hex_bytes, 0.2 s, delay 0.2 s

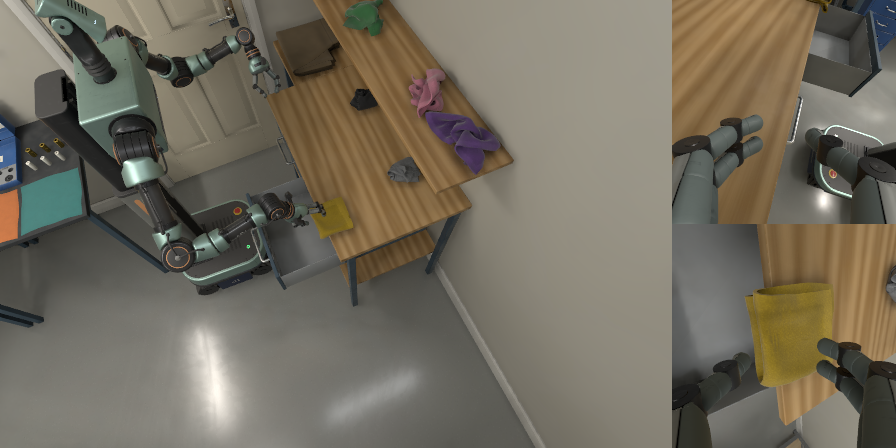R -164 1276 656, 48 84 25, 79 -53 30, 63, tips 0 -41 146, 12 39 147, -12 39 146. L -365 1238 1259, 35 68 -64, -81 -12 -57, 40, tips 0 29 145, 12 -28 146, -12 -28 146. Base. Camera 2148, -6 90 44, 100 6 0

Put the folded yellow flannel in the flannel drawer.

80377F8456747EF7E380B800800800800800800800800800800800800800800800AF2800800800800800800800800800800800800
